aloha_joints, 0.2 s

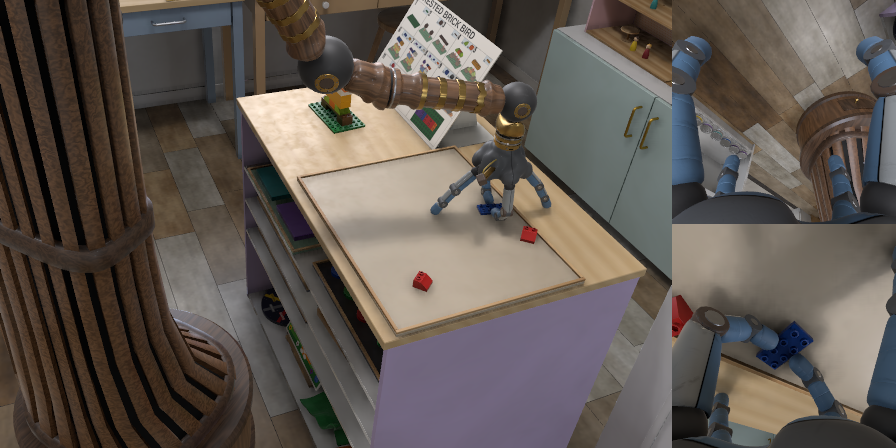R joints 24 27 38 61 -16 -83 -93, 519 -687 791, 0 0 -100, 80 60 0, 25, tips 0 -22 162, 136 0 166, 0 22 162, -134 0 167. L joints -32 24 105 68 -26 -64 85, 429 492 641, 0 0 -100, 85 -53 0, 195, tips 0 110 179, 110 0 179, 0 -110 179, -110 0 179. Torso joints 572. Base. Camera -848 -930 1787, 71 33 -62, 46 -89 5
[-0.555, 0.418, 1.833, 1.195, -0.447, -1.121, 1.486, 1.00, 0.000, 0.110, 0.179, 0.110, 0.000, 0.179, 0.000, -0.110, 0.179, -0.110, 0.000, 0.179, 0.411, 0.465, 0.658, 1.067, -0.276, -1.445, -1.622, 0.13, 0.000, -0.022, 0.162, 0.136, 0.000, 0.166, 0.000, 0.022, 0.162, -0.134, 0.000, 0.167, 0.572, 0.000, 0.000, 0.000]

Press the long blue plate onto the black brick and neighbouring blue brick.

[-0.555, 0.418, 1.833, 1.195, -0.447, -1.122, 1.486, 1.00, 0.000, 0.110, 0.179, 0.110, 0.000, 0.179, 0.000, -0.110, 0.179, -0.110, 0.000, 0.179, 0.412, 0.465, 0.658, 1.064, -0.276, -1.443, -1.622, 0.05, 0.000, -0.008, 0.151, 0.128, 0.000, 0.171, 0.000, -0.001, 0.144, -0.126, 0.000, 0.172, 0.572, 0.000, 0.000, 0.000]
